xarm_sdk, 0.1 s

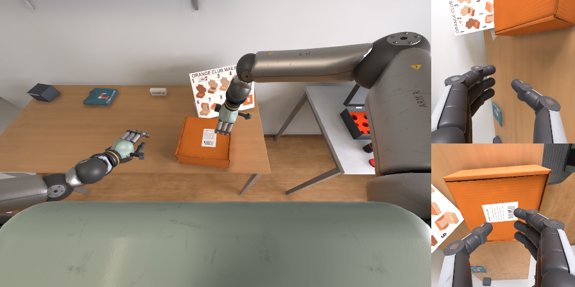R 532 -26 1066, 4 22 -97, -100 9 -2, 35, tips 0 -27 145, 23 26 147, 0 26 147, -23 26 147. L 449 328 1075, 80 -21 -56, -54 14 -83, 26, tips 0 23 145, 23 -21 146, 0 -21 147, -23 -21 146. Base. Head 0 60. Camera 121 2 1623, 49 0 -87, 0 -100 0
right.set_servo_cartesian([531.6, -26.3, 1066.5, -178.9, 13.0, -95.0])
right.set_gripper_position(237)
right.move_thumb(0.0, -27.0, 145.1)
right.move_index(23.0, 25.9, 146.8)
right.move_middle(0.0, 25.9, 147.2)
right.move_ring(-23.0, 26.0, 147.0)
left.set_servo_cartesian([448.7, 328.5, 1075.1, -124.3, 0.1, -104.6])
left.set_gripper_position(175)
left.move_thumb(0.0, 22.7, 144.6)
left.move_index(23.0, -21.1, 146.2)
left.move_middle(0.0, -21.0, 146.5)
left.move_ring(-23.0, -21.2, 146.4)
base.move(0.0, 0.0, 0.0)
head.move(0.1, 60.2)

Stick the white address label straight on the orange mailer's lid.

right.set_servo_cartesian([533.8, -44.5, 1077.6, -179.7, 15.9, -95.2])
right.set_gripper_position(259)
right.move_thumb(0.0, -28.9, 145.1)
right.move_index(23.0, 27.9, 146.8)
right.move_middle(0.0, 27.8, 147.1)
right.move_ring(-23.0, 28.0, 147.0)
left.set_servo_cartesian([448.9, 328.6, 1075.1, -124.3, 0.2, -104.5])
left.set_gripper_position(176)
left.move_thumb(0.0, 23.1, 144.7)
left.move_index(23.0, -21.2, 146.2)
left.move_middle(0.0, -20.8, 146.5)
left.move_ring(-23.0, -21.3, 146.3)
